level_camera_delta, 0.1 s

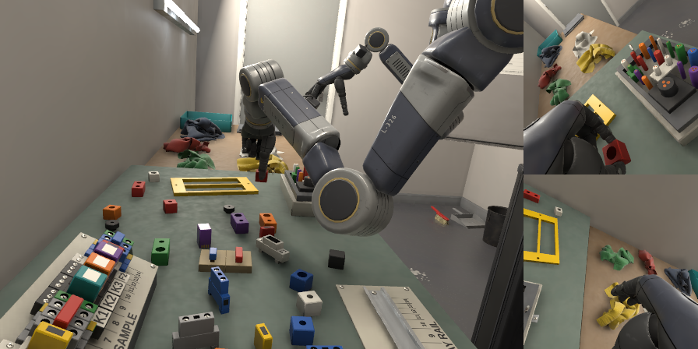R 205 104 1132, 0 100 0, -94 0 35, 96, tips 15 -12 123, 21 106 124, 4 106 125, -13 107 122, -28 104 102. L 21 229 824, 0 100 0, -4 0 -100, 11, tips 15 -28 124, 16 -64 125, 7 -44 63, -10 -41 57, -22 -41 52. Base. Camera 1179, 2 28 96, 100 -8 0

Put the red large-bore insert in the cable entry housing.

R500500500500500500500 L541495531501497500489t502478493i502521493m500500500r500500500l500500499 B500500500
